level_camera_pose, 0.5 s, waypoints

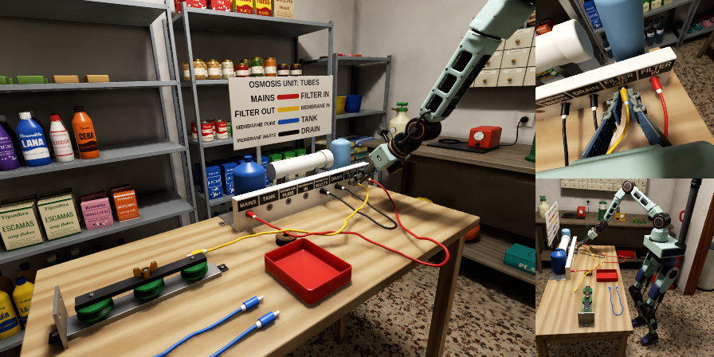R 300 314 922, -39 69 61, 84 1 54, 14. Camera 379, -1 30 95, 100 4 0
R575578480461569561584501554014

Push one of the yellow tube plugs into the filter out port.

R571578485459566563584501554000
